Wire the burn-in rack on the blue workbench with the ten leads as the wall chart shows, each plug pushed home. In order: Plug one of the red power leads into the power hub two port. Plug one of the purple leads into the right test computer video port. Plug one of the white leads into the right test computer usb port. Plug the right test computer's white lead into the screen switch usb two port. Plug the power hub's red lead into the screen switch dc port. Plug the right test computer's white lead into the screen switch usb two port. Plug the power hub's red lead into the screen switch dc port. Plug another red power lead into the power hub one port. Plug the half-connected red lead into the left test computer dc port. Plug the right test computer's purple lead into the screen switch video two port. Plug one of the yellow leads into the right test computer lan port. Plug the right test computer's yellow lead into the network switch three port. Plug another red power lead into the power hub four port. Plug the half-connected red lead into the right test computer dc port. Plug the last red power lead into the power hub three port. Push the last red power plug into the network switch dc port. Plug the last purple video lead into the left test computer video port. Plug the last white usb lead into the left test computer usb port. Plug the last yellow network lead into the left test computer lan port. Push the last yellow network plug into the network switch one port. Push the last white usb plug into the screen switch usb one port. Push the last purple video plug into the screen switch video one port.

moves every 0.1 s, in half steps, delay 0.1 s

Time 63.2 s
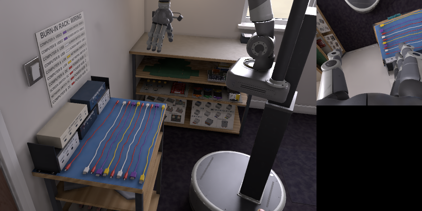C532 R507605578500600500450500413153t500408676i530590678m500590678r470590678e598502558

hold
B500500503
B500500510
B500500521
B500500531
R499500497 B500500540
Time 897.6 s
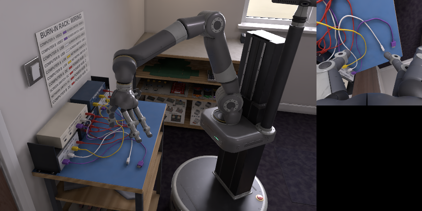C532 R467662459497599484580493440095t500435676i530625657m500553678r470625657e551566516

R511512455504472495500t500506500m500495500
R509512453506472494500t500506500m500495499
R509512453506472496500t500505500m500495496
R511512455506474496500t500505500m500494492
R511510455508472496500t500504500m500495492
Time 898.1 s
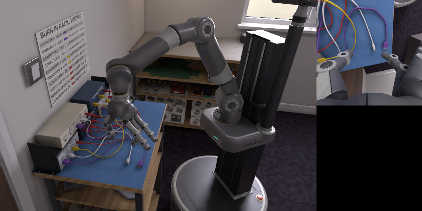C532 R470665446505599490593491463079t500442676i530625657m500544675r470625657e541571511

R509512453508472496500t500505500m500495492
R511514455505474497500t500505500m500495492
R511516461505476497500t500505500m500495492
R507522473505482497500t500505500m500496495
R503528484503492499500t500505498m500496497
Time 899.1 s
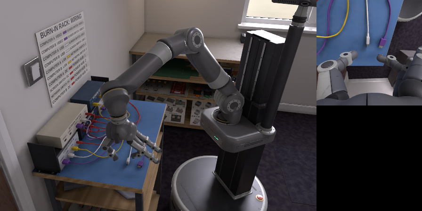C532 R473675434511599499599489489049t500457670i530625657m500529660r470625657e531579503

Rt500505490m500495500
Rt500504494m500495500
Rm500495500
Rt500503500m500495500
Rt500503501m500495500
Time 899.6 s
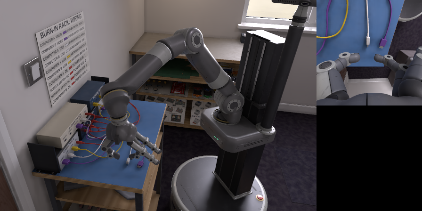C532 R473676434510599499599489489034t500464657i530625657m500521660r470625657e531579503

Rm500495500
Rt500504500m500495500
Rt500508500m500495500
Rm500495500
Rt500507500m500495500
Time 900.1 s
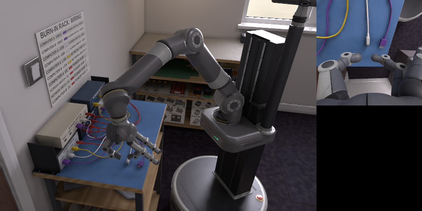C532 R473676434510599499599489489020t500471658i530625657m500514660r470625657e531579503

Rt500506500m500495500
Rt500506500m500495500
Rt500506499
Rt500506499
R503502503t500506499
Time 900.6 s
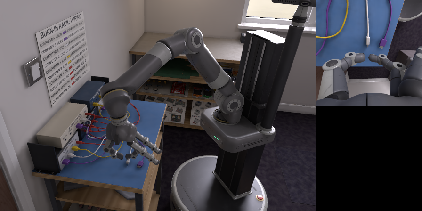C532 R473676434510599499599489489005t500479658i530625657m500507660r470625657e531579503

R516508514t500506500
R532514523t500505500
R541520528t500505500
R539526528t500505500
R523532518t500505500
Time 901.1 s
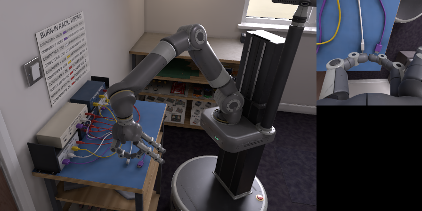C532 R480680439510599499599490489000t500486658i530625657m500507660r470625657e537574507

R508536507t500501498i500498502m500497498r500498502
R493528502t500501498i500495504m500496497r500494505
R485514501i500494505r500493506
R478508503i500494505r500494505
R475508504t500501500i500492506m500494498r500493505
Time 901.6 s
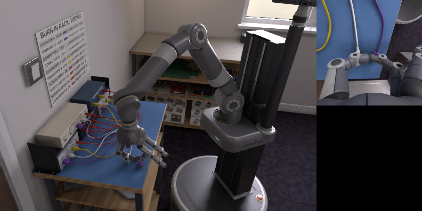C532 R481685440510600499599490489000t500489656i530620661m500508660r470619662e535576507

R475508504i500492506m500495498r500492506
R474508502t500499501i500492506r500492506
R473502499i500492505r500492505
R475494494i500494504m500496498r500495503
R479476480t500498501m500498500r500497502
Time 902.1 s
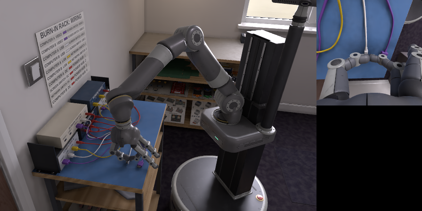C532 R474685441510599499599490489000t500488656i530608670m500507659r470608670e531579506

R482460471t500501500m500497499r500498501
R484458472i500499500m500496498
R486466479t500502499i500499500r500498501
R491482489t500502499i500498501m500495498r500497501
Ri500496502r500496502
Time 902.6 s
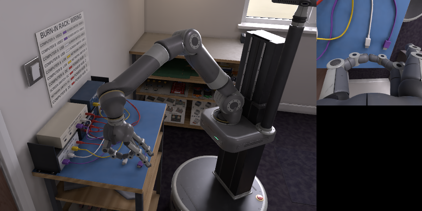C532 R470676434510599499599489489000t500487657i530605671m500507660r470605672e529581502

Ri500495502
Rt500501500i500497501m500498499
Ri500503498r500503498
Ri500507497r500506497
Ri500507496r500507496
